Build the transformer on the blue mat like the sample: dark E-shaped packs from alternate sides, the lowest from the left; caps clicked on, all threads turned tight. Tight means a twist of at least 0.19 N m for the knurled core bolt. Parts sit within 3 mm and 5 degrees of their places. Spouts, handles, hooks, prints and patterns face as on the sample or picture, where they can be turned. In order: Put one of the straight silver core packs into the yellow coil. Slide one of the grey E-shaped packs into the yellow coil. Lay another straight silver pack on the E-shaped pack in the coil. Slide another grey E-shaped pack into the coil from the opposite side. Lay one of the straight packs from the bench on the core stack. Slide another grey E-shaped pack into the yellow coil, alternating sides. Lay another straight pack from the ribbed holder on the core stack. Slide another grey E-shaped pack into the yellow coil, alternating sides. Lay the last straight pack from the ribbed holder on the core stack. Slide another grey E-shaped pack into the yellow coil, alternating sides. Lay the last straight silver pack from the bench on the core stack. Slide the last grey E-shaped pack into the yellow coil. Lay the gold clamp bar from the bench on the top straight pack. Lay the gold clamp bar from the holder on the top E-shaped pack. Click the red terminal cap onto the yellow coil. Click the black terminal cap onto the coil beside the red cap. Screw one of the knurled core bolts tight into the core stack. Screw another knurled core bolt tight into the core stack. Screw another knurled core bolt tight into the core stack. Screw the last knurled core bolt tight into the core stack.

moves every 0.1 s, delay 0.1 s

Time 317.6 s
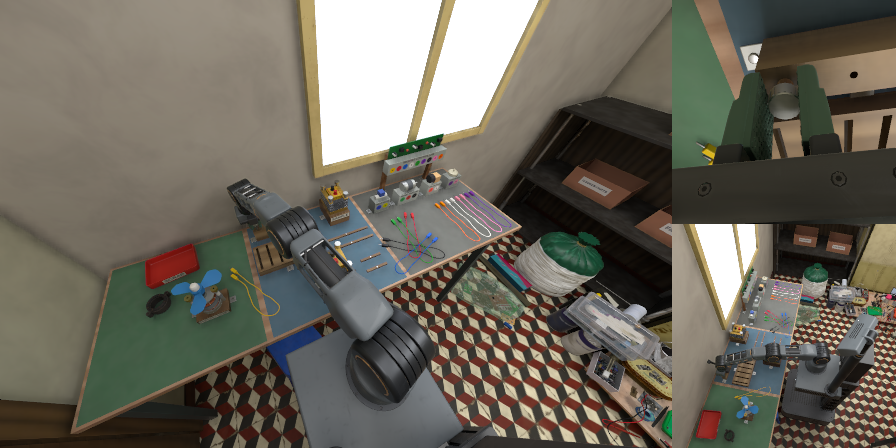C548 R417668400494599513590500543020e475597333

hold
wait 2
R500491500
R500481500
R500469500
R501463499
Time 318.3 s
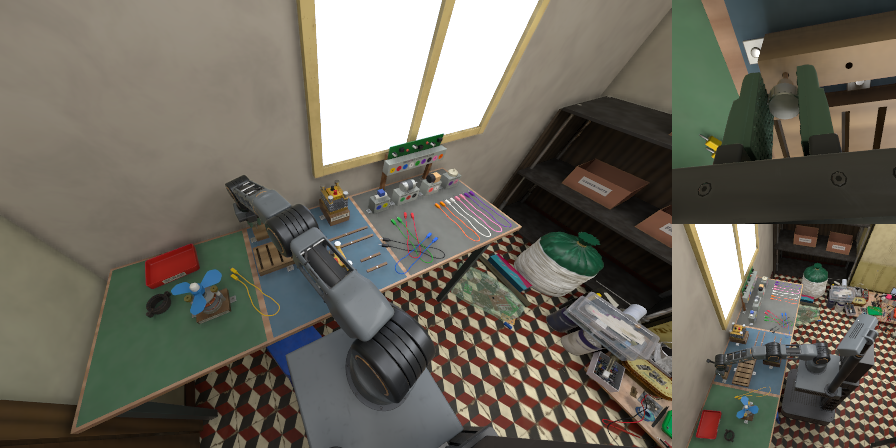C548 R417661400494599513590500543020e475593332

R503458496500498500500
R508460491500494500500
R515472486500483500500
R522485483499473500500
R526492483499468500500
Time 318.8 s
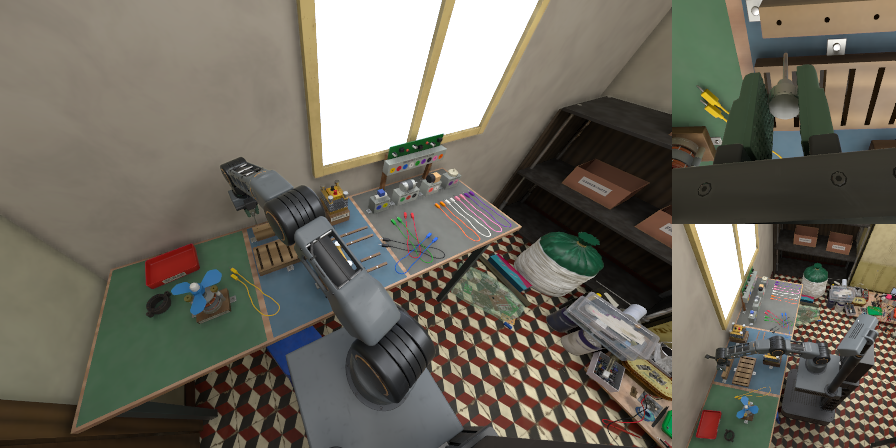C548 R421645396491599512581500558020e479578329

R526494483500467500500
R526494483500467499500
R526494482500467499500
R526494483500467500500
R527495483500466500500
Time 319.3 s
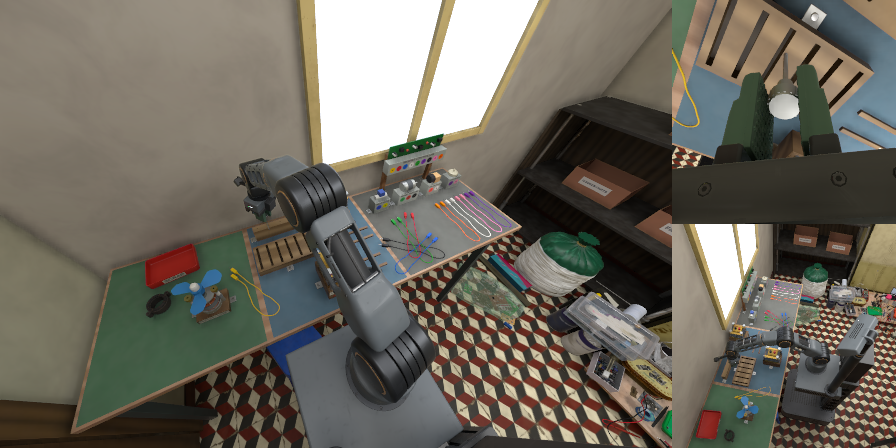C548 R436641387487599506534499594020e489561323

R527495483500466500500
R527494482500467499500
R526494482500467499500
R526494483499467500500
R527494483499467500500
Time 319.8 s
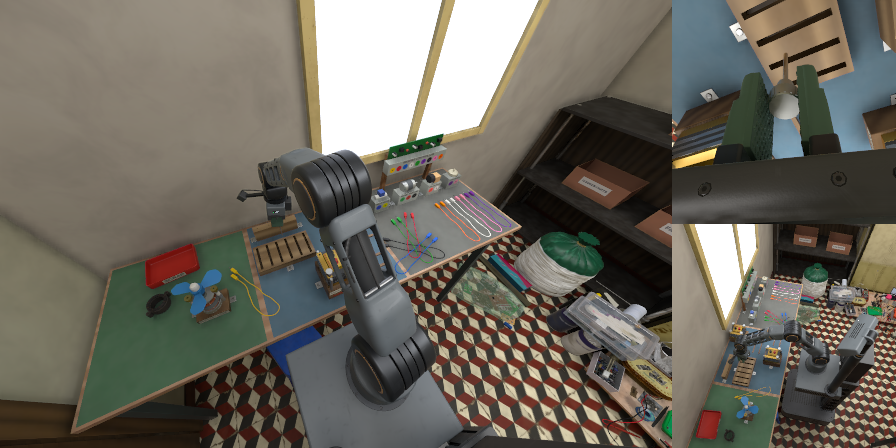C548 R450639378486599498473499596020e498551317

R527494483500466500500
R527495482500466500500
R527495483500467499500
R527494483500467499500
R527494483500467500500
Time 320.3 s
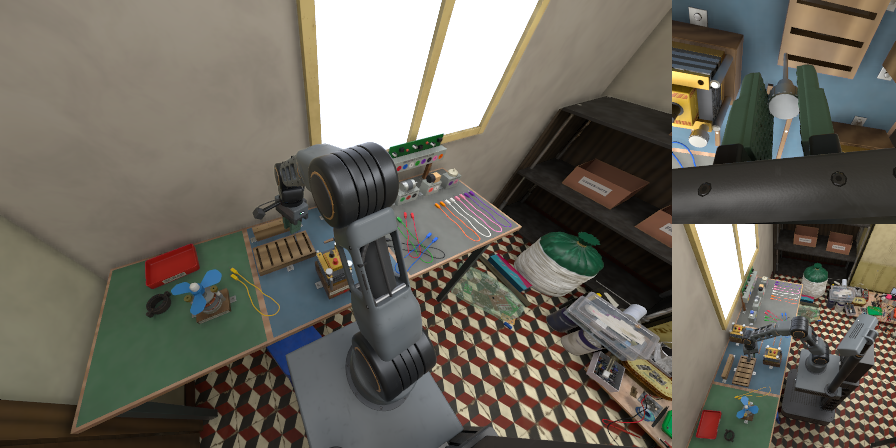C548 R465636369491599490423499563020e506545311

R527494483500467500500
R527495483500467500500
R527496483500467500500
R527499484500468500500
R522502487500473499500
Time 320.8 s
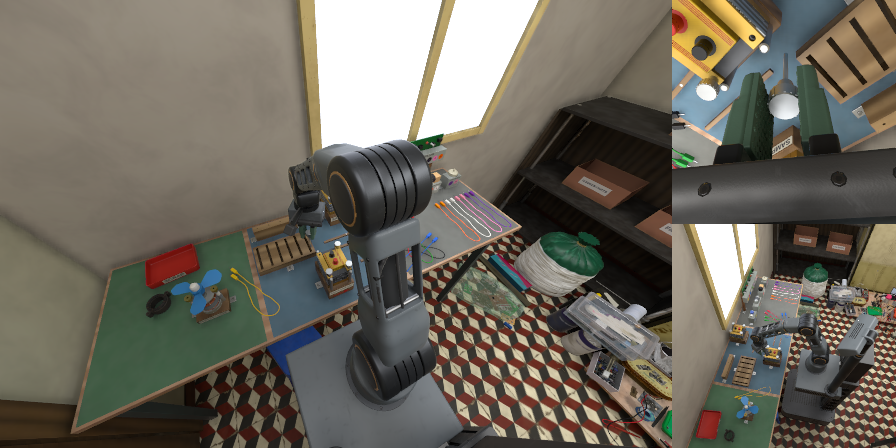C548 R479633360498599487400499508020e512540303

R516504490500480499500
R508503495500489500500
hold
hold
R500500500
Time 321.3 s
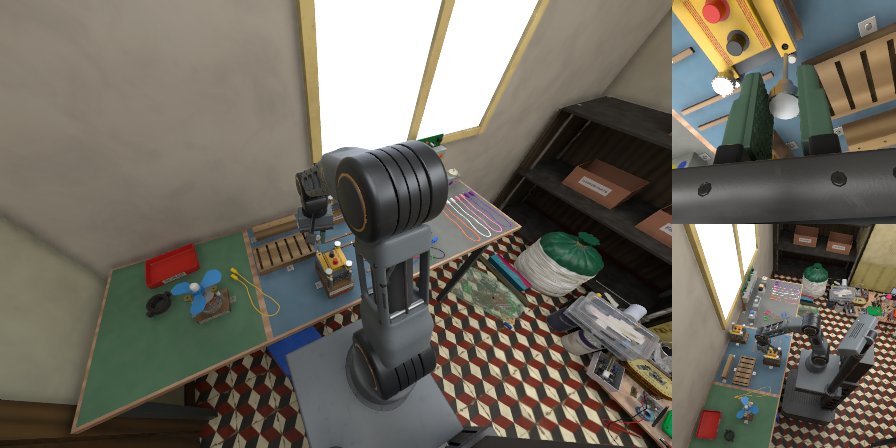C548 R485635357502599487401499483020e515538300

R500501500
R501505500499500500500
R500509500
R500510501
R500510500
R500512500
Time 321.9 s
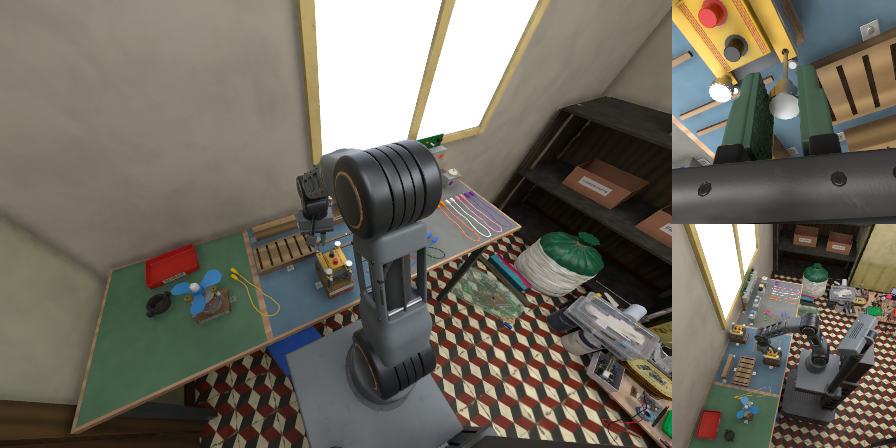C548 R485638357502599486401499483020e514539302

R500515500
R500517500
R500517500
R500516500
R500514500
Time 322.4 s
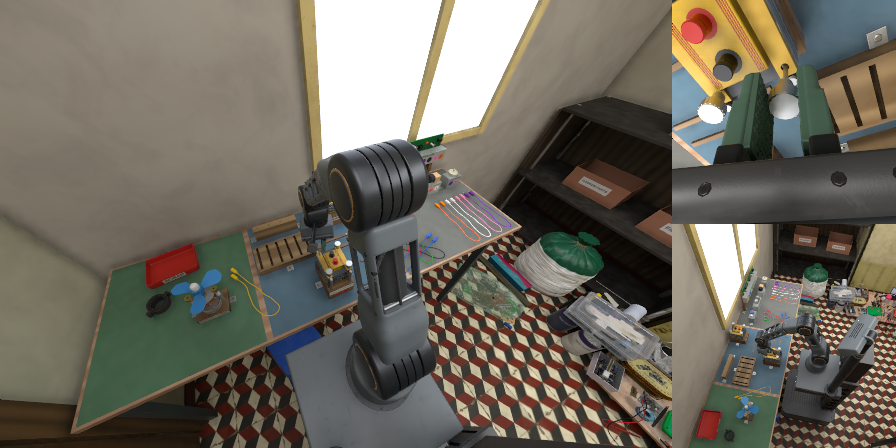C548 R485646357502599486401499483020e512541306

R500512500
R500510500
hold
hold
R499502501500524500500
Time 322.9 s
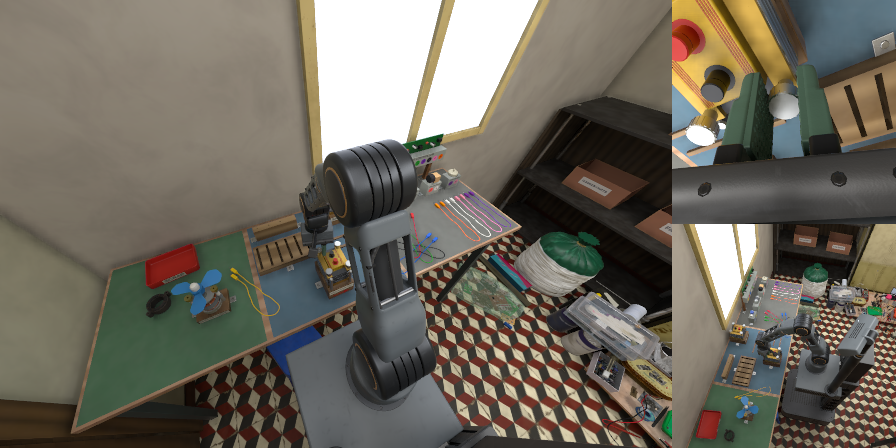C548 R485651357502599486401499483020e510543309

R498502501500549500500
R498502501500560500500
R498502502501561500500
R499502502501561500500
R499502502500562500500
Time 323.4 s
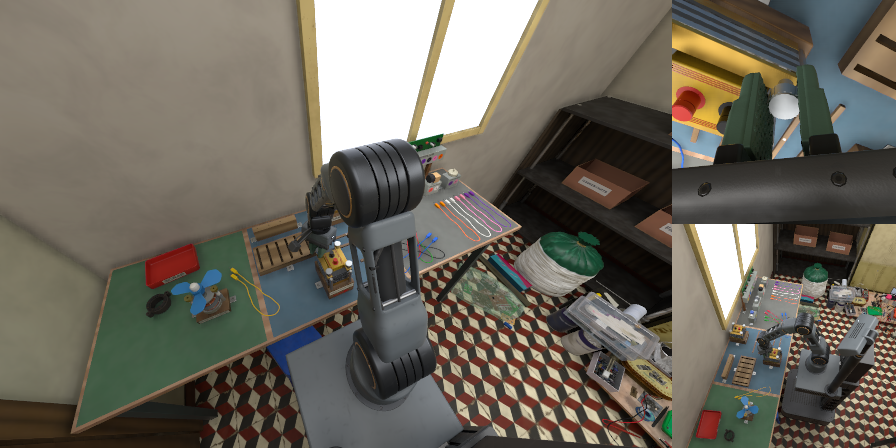C548 R484651357490599491425499566020e513541307

R499502502500562500500
R500502502500561500500
R500502502500561500500
R501502502500561500500
R501502502500559500500
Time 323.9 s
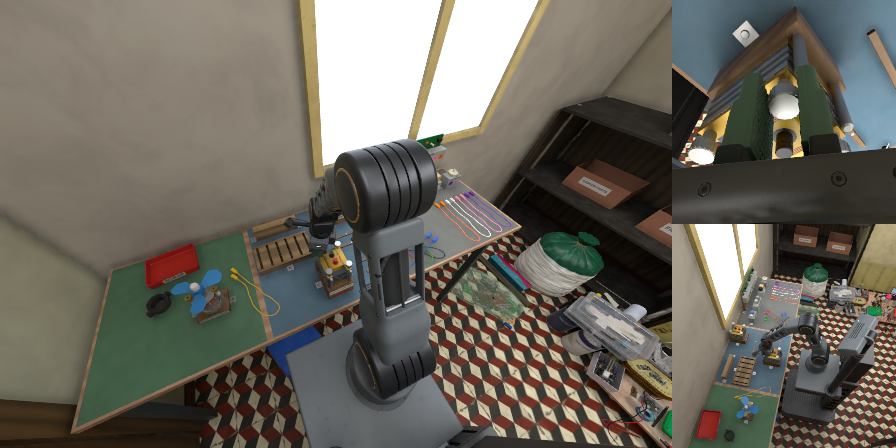C548 R484651358486599504516499599020e514540304

R501502502500557500500
R502502501500555500500
R502502501500554500500
R502502500500554500500
R502502500500555500500
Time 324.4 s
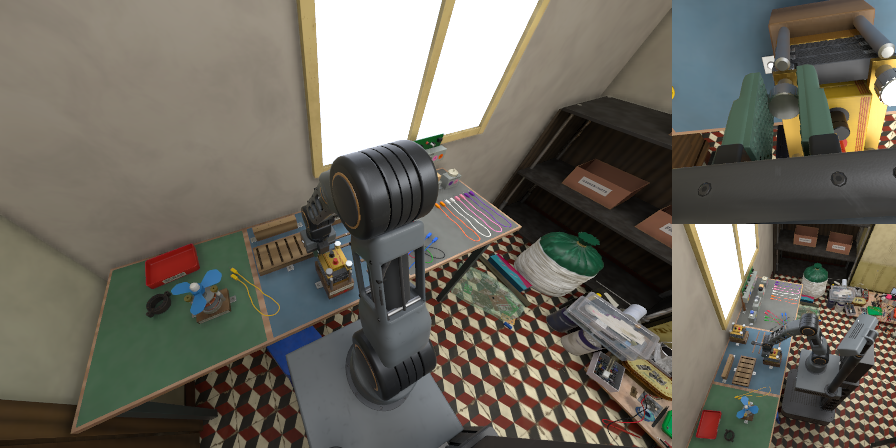C548 R485651359495599514593499537020e513539302

R502502500500557500500
R502502499500559500500
R502502499500561500500
R501502499500561500500
R501502498500561500500
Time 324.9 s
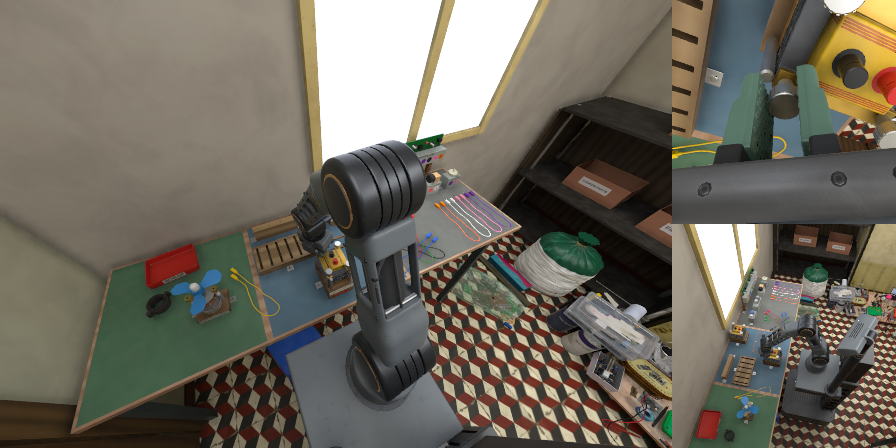C548 R486651358510599510571500430020e510540304

R500502498500562500500
R500502498500562500500
R500502498500561500500
R499502499500552500500
R499502500500530500500
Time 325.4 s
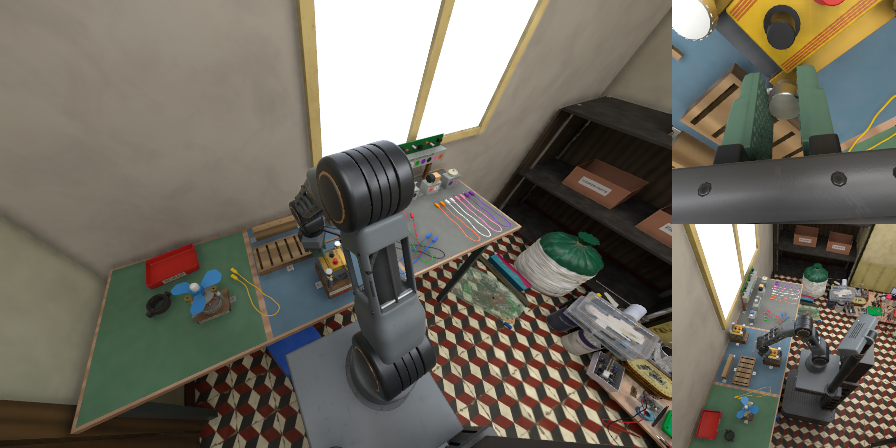C548 R486651357513599497479500402020e509542307

hold
hold
R500502501500500500510
R500502501500500500506
hold
hold
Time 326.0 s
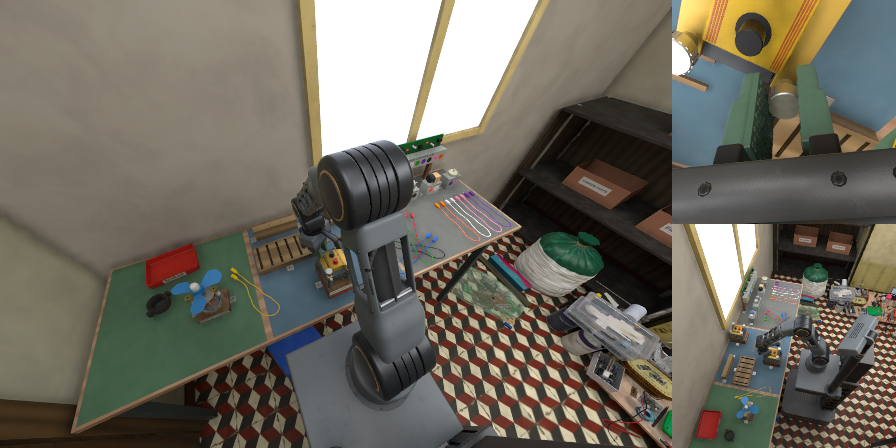C548 R486651357512599493455499411020e509542308

hold
R500499500
R500499500500499500500
R500500500500481500500
R500500501500459501500
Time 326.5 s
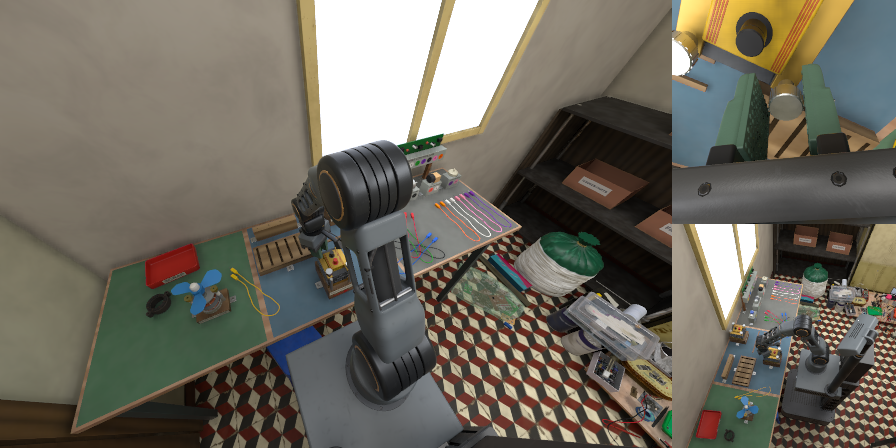C548 R486652357512599494458499409026e509543308

R499499502500447502500
R499500502500444502500
R499500501500443501500
R500500501500443501500
R499500501499444501500
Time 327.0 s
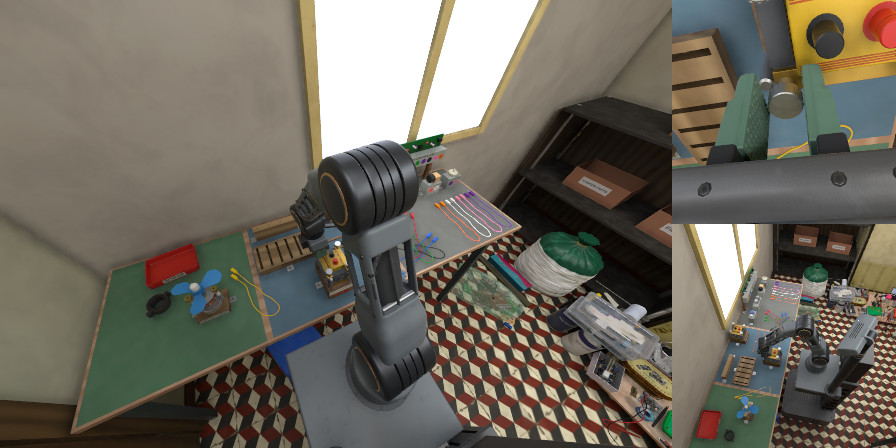C548 R485652358510599506552500415026e509541305

R499500501499444501500
R499500500499443501500
R499500500498443501500
R499500500498443500500
R499500500499443500500
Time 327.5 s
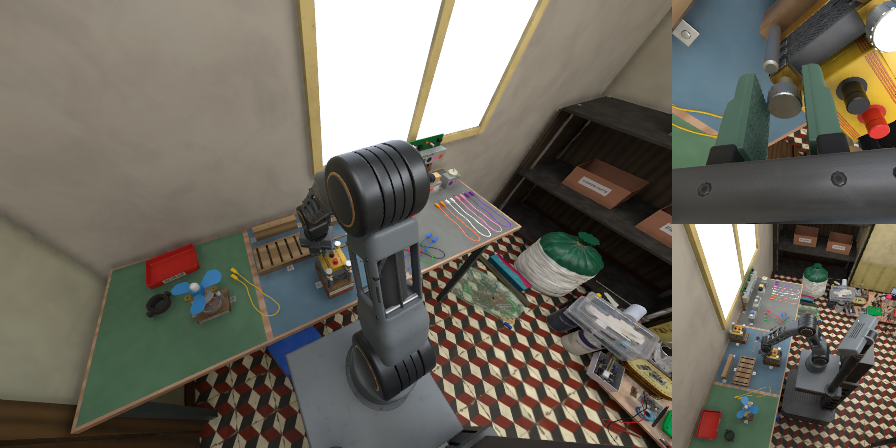C548 R485652358500600509600500501026e512540303

R499500499499443500500
R499500499499443499500
R500501499499443499500
R500501499499443499500
R500500500499443498500
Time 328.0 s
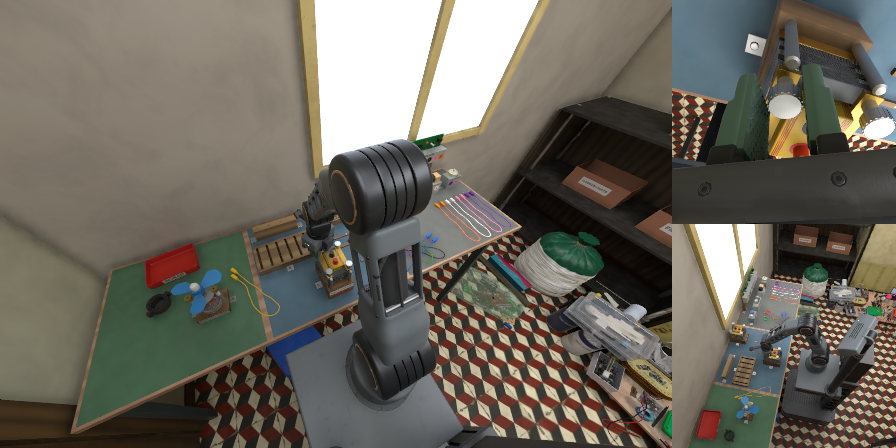C548 R485652358494600504549499587026e513540304

R500500499500443498500
R500500499500443499500
R501500500500444499500
R501500500501444498500
R501500500501443498500
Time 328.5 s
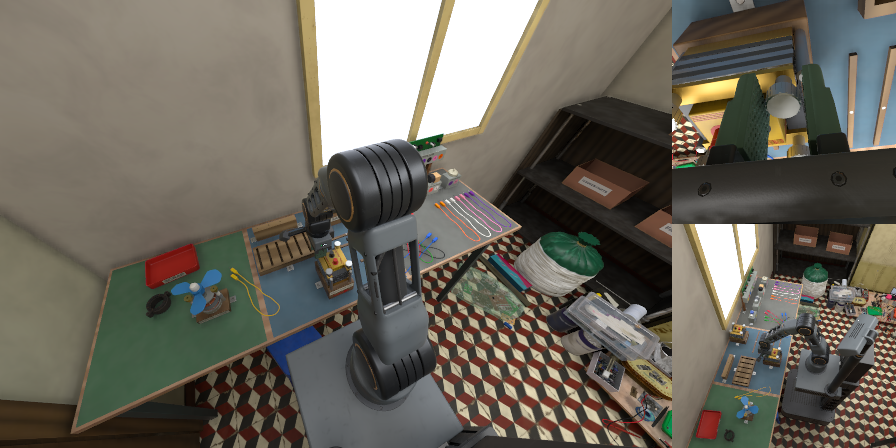C548 R485652358496600499450499587026e512541306

R500500500501443499500
R500500500501443500500
R500500500501443500500
R501500500502445500500
R500500501501462500500
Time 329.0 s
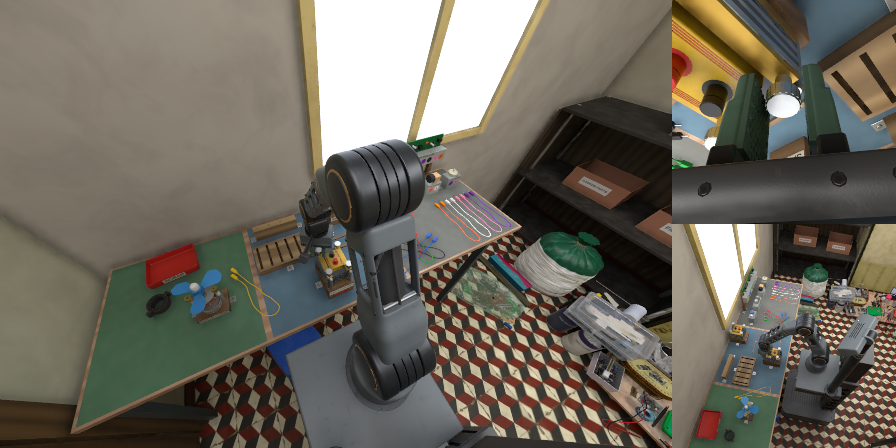C548 R485652358500600499400500500026e511541306

R500500500500484500500
hold
hold
R500500500500502500492
R500500500500506500500
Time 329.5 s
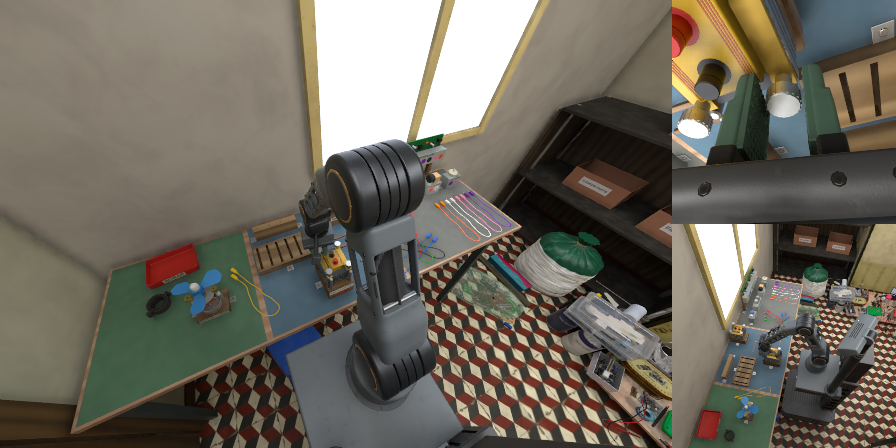C548 R485652358500600500403500476026e511541306

R500500500500526500500
R500500500500548500500
R500500500500558500500
R500500500500560499500
R500500500500561499500
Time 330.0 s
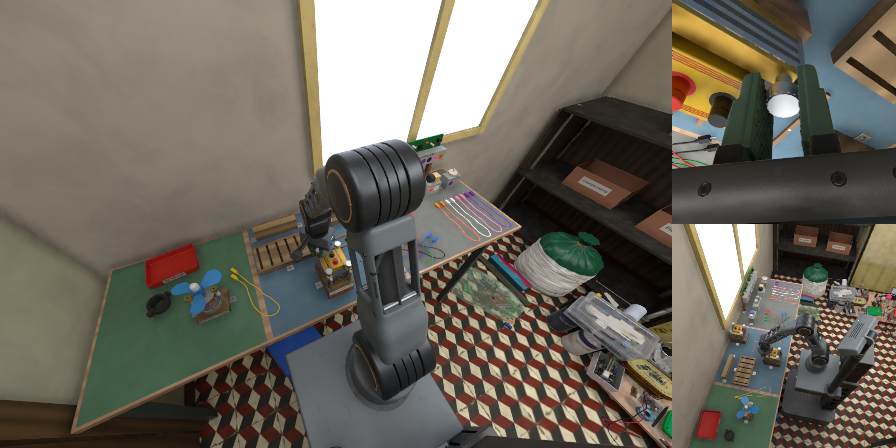C548 R485652358499600500410499544020e511541305

R500500500500561500500
R500500500500560500500
R500500500500560500500
R500500500500561500500
R500500500500561500500
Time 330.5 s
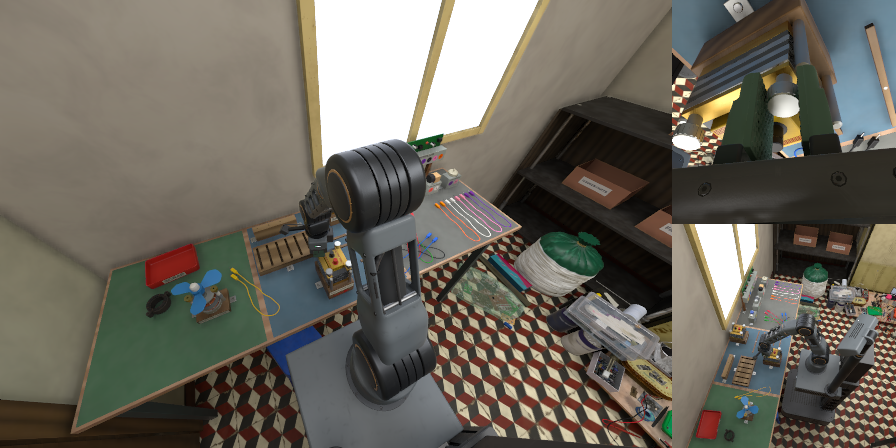C548 R485652358499600500500500600020e511541305

R500500500500561500500
R500500500500561500500
R500500500500560500500
R500500501500560500500
R500500501500561500500
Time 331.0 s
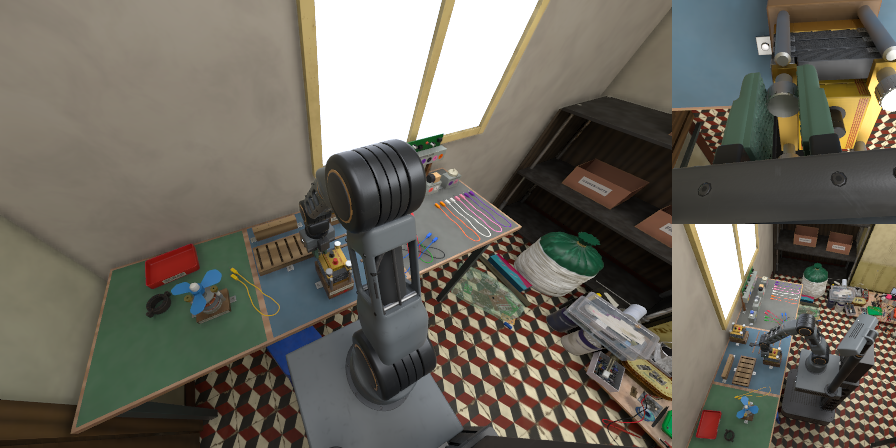C548 R485652358499600501590500544020e511541305

R500500501500561500500
R500500501500561500500
R500499501500560500500
R500499500500560500500
R500499500500561500500
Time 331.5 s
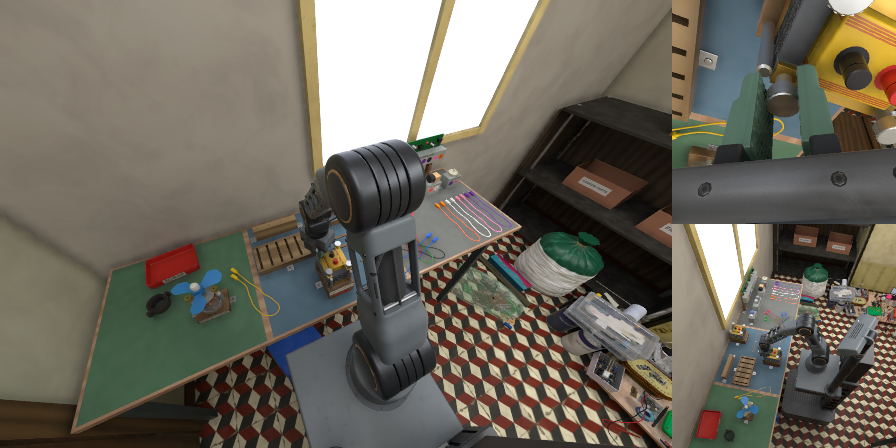C548 R485652358500600501572501431020e511541305

R500499500500561500500
R500499500500561500500
R500499500500561500500
R500499500500560500500
R500499500500560500500
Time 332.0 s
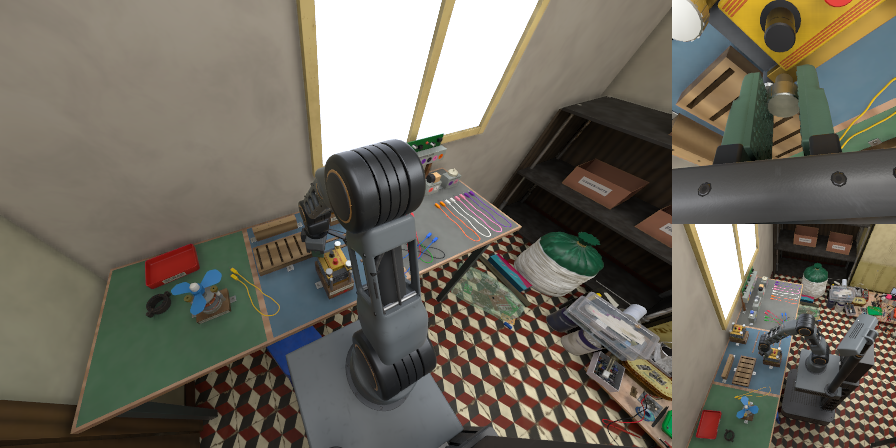C548 R485652358500600501480501402020e511541305

R500499500500557500500
R500499500500536500500
R500499500500514500500
hold
hold
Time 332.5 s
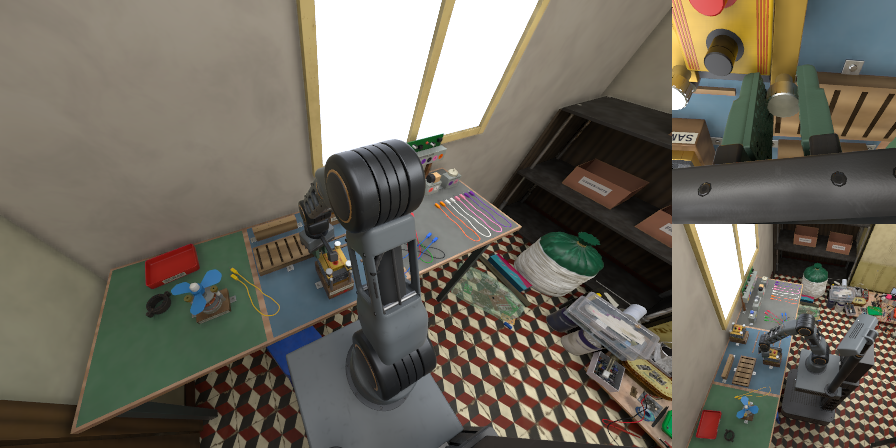C548 R485652358500600501424500435020e511541305

R500499500500498500506
R500499500500493500500
R500499500500474500500
R500499500500453500500
R500500500500442500500
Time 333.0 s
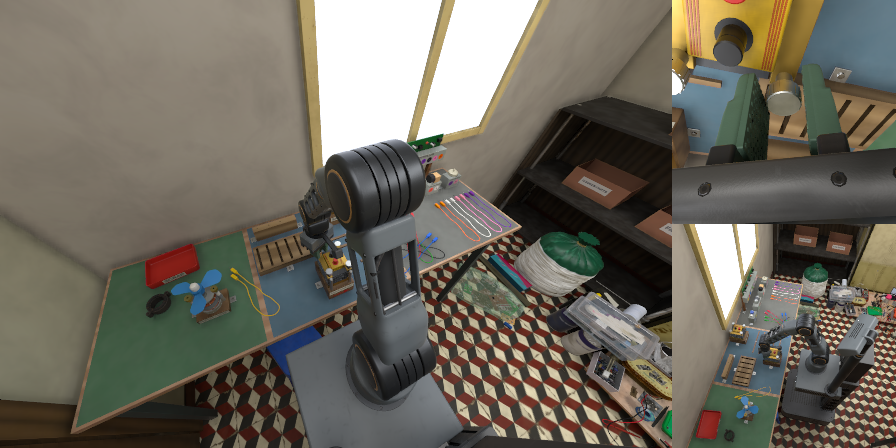C548 R485652358500600501444501417026e511541305

R500501500500439500500
R500500500500439500500
R500500500500439500500
R500500500500440500500
R500500500500440500500
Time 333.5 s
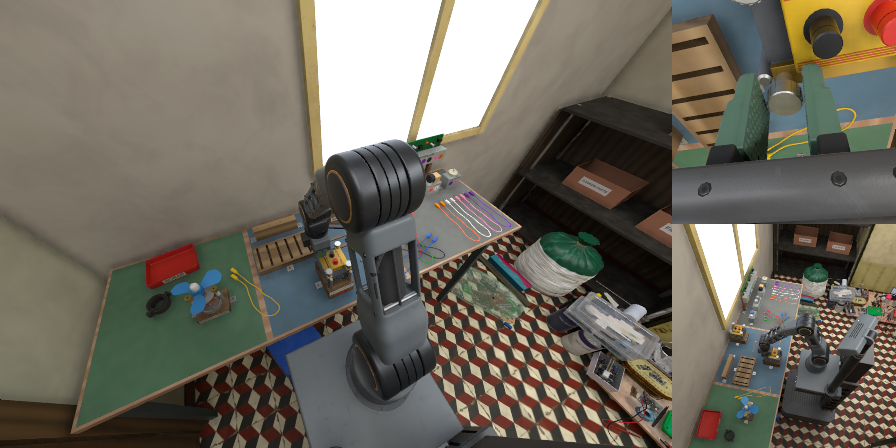C548 R485652358500600501549501413026e511541305

R500500500500439500500
R500500500500439500500
R500500500500439500500
R500500500500440500500
R500500500500440500500
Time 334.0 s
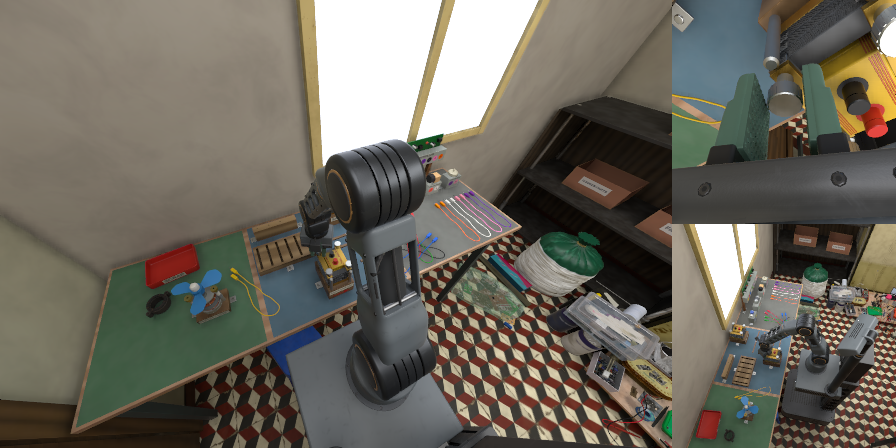C548 R485652358499600501600501506026e511541305

R500500500500439500500
R501500500500439500500
R501500500500439500500
R500500500500440500500
R500500500500440500500
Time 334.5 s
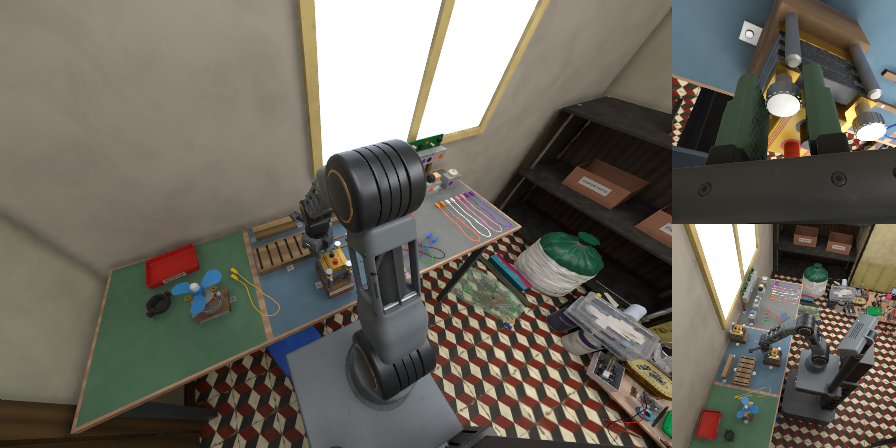C548 R485652358499600500539500592026e511541305

R500500500500439500500
R500500500500439500500
R500500500500439500500
R500500500500439500500
R500500500500440500500
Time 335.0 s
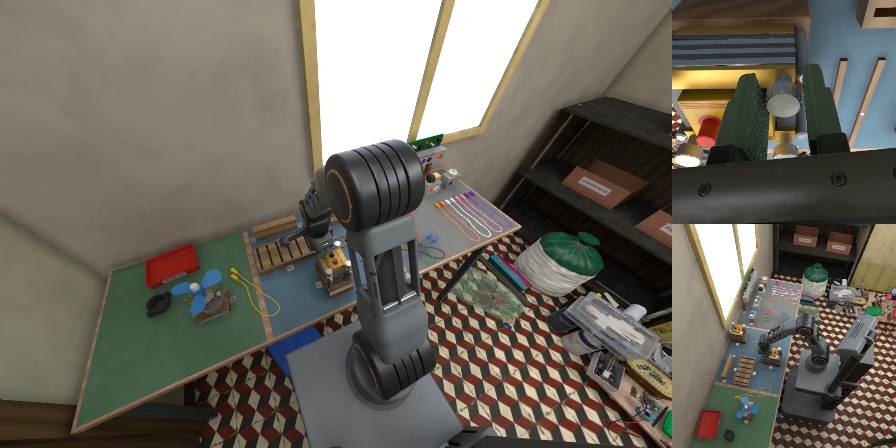C548 R485652358500600500435500576026e511541306

R500500500500440500500
R500500500500439500500
R500500500500443501500
R500500500500464501500
hold
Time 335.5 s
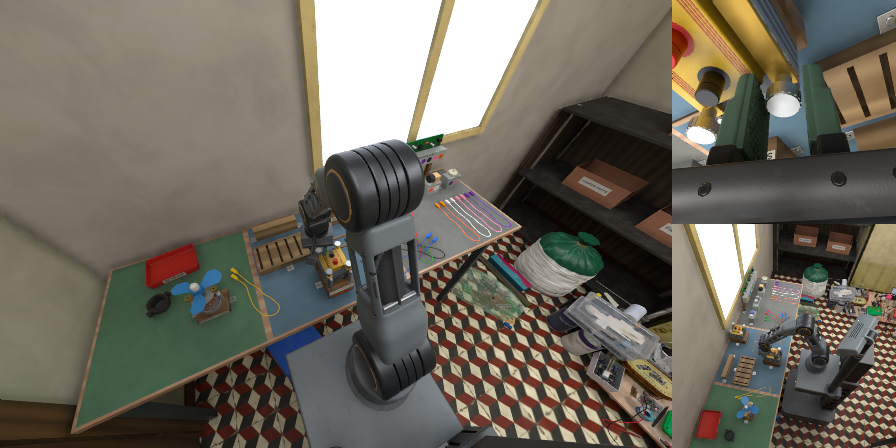C548 R485652358500600500402500478026e511541306

hold
hold
R500499500500501500492
R500499500500506500500
R500500500500526500500
R500500500500547500500
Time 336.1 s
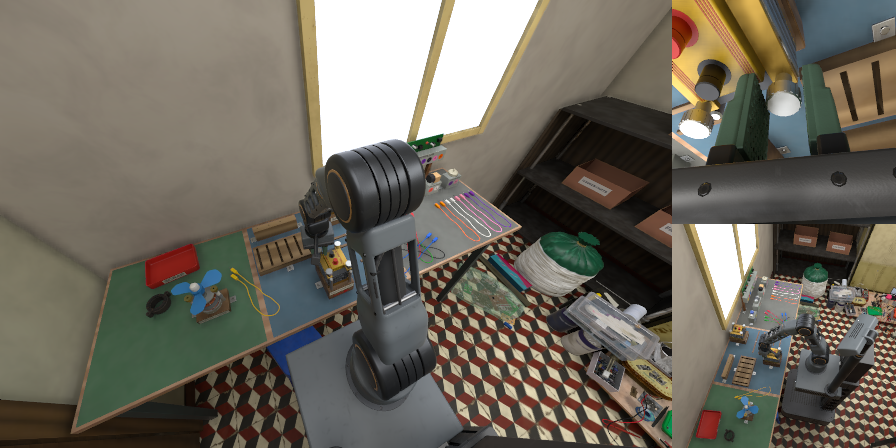C548 R485652358500600500402500480026e511541305

R500500500500558500500
R500500500500560499500
R500500500500561499500
R500500500500561500497
R500500500500561500500
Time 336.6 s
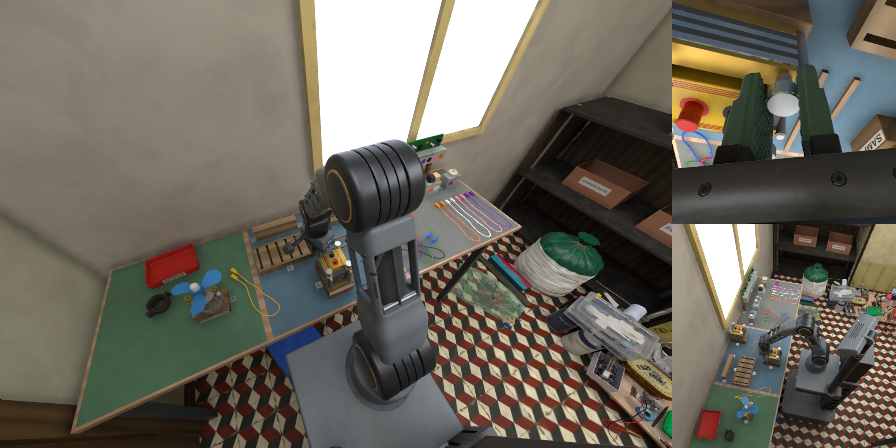C548 R485652358500600500438500579020e511541305

R500500500500561500500
R500500500500560500500
R500500500500560500500
R500500500500561500500
R500500500500561500500
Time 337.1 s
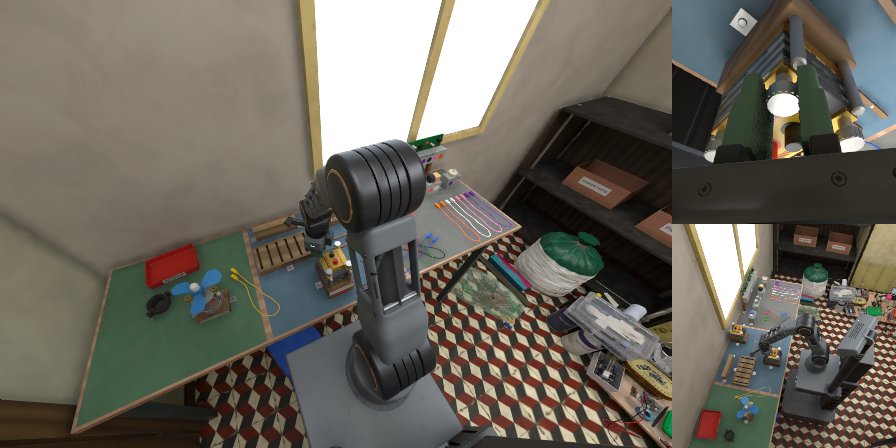C548 R485652358499600500533500595020e511541305

R500500500500561500500
R500500501500560500500
R500500501500560500500
R500500501500561500500
R500500501500561500500
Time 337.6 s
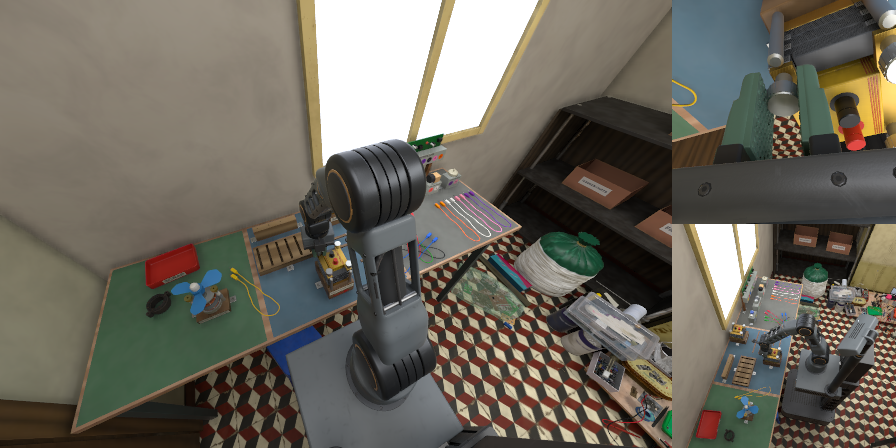C548 R485652358499600501599501512020e511541305

R500500501500561500500
R500500501500561500500
R500500500500560500500
R500500500500560500500
R500500500500561500500
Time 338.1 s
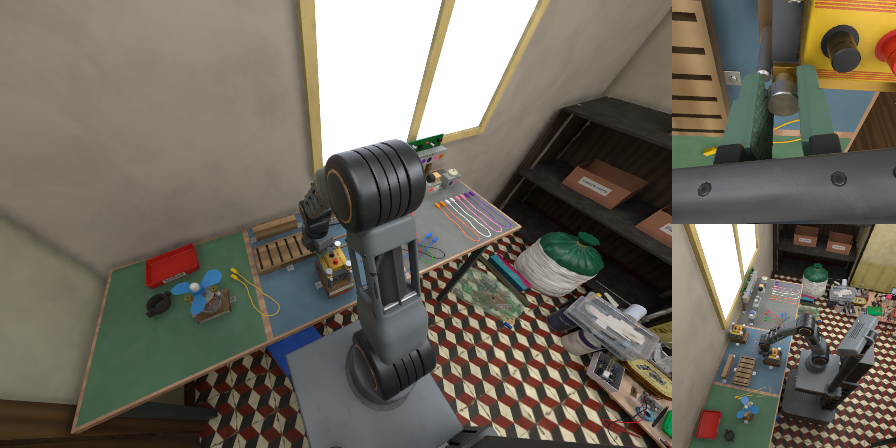C548 R485652358500600501555501416020e511541305

R500499500500561500500
R500499500500561500500
R500499500500560500500
R500499500500556500500
R500499500500536500500
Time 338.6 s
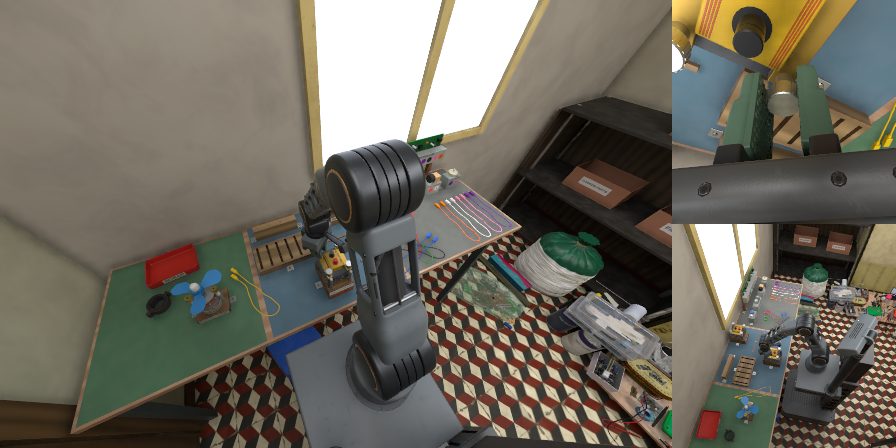C548 R485652358500600501449501414020e511541305

R500499500500514500500
hold
hold
R500499500500499500506
R500499500500494500500
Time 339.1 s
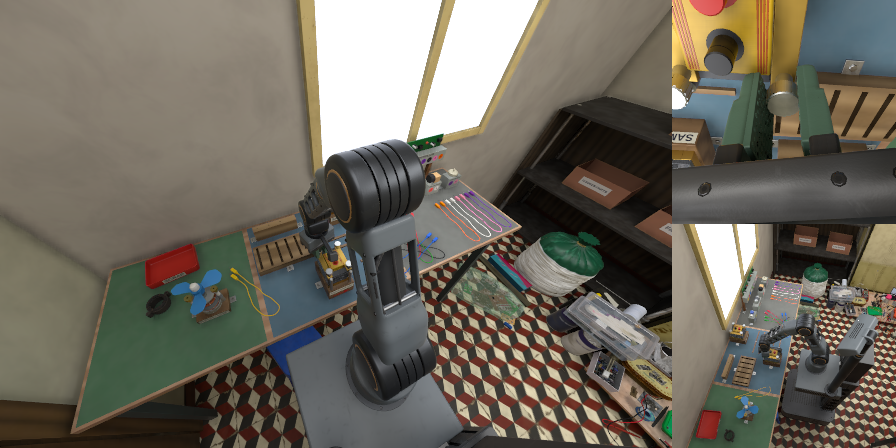C548 R485652358500600501424501435020e511541305

R500499500500474500500
R500499500500452500500
R500499500500441500500
R500500500500439500500
R500501500500440500500
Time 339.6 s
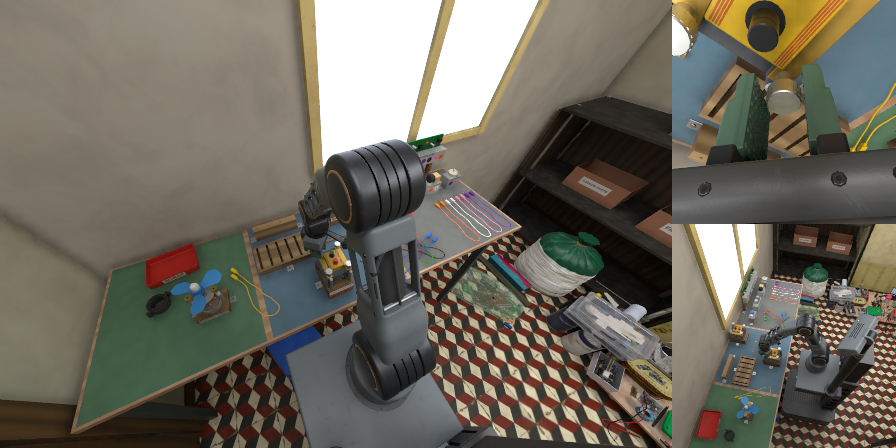C548 R485652358500600501484501401026e511541305

R500500500500440500500
R500500500500439500500
R500500500500439500500
R500500500500440500500
R500500500500440500500
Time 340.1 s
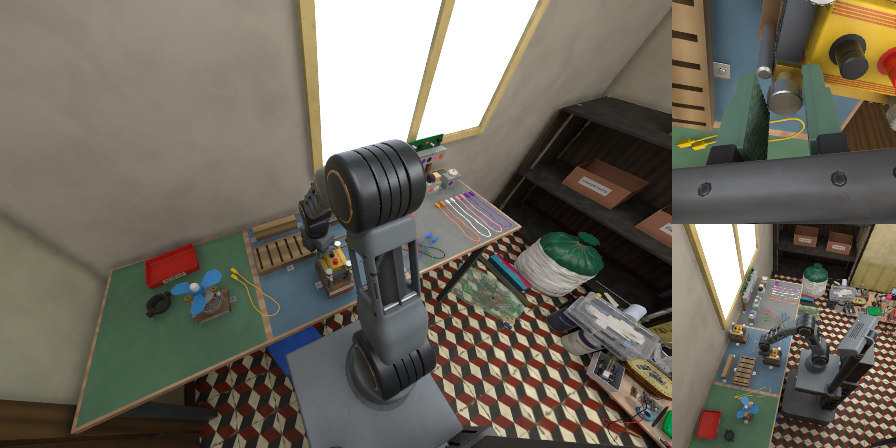C548 R485652358500600501582501442026e511541305

R500500500500439500500
R500500500500439500500
R500500500500439500500
R500500500500439500500
R501500500500440499500
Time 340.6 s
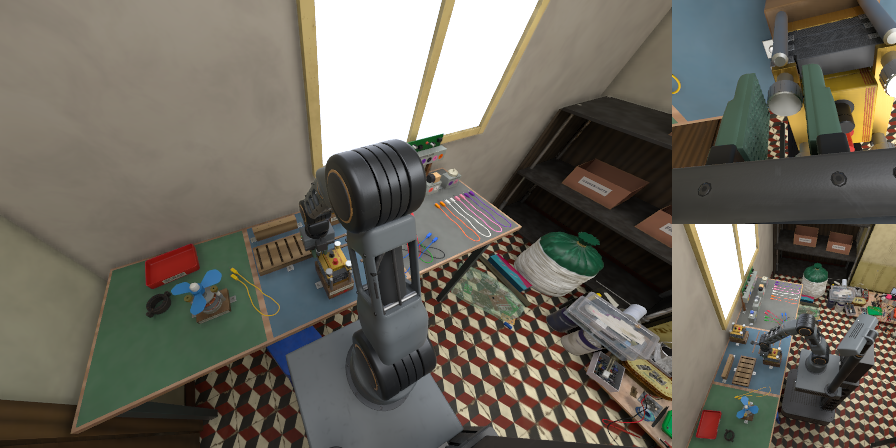C548 R485652358499600501582501558026e511541305

R501500500500440499500
R500500500500439500500
R499500500500439500500
R500500500500440500500
R500500500500440500500
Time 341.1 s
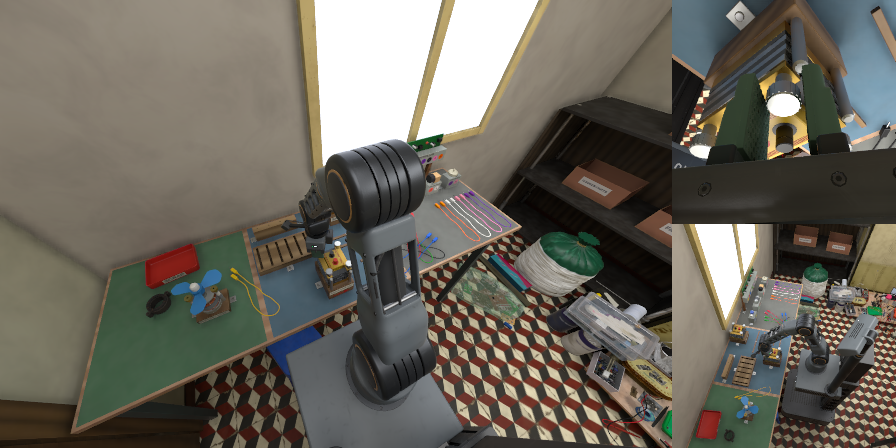C548 R485652358500600500496499600026e511541305

R500500500500439500500
R500500500500439500500
R500500500500439500500
R500500500500440500500
R500500500500440500500
